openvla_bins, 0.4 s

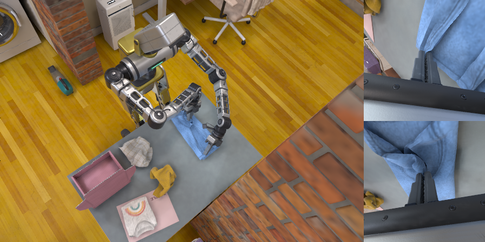R 45 -16 1672, -11 75 66, 72 -39 57, 3. L 137 180 1604, -44 81 37, 51 -11 85, 2. Base. Camera 1546, 8 -42 -90

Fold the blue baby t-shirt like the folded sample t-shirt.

117 132 129 122 121 131 6 132 125 131 128 128 128 0 128 128 128
